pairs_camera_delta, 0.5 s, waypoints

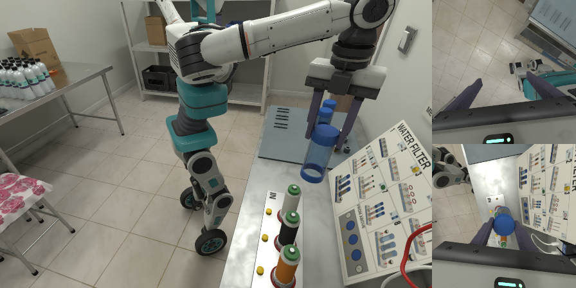R 252 -16 523, 2 81 59, 82 33 -48, 57. L -10 -583 1223, 3 80 59, 36 54 -76, 128. Base. Camera 633, -3 -80 -59

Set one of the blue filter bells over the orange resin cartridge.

R: position x=-77 y=+90 z=-114 rotation rx=-0.9 ry=-28.0 rz=-20.4 grip=-10 | L: position x=+0 y=+0 z=+0 | base forward=+0 left=+0 turn_left=+0.0
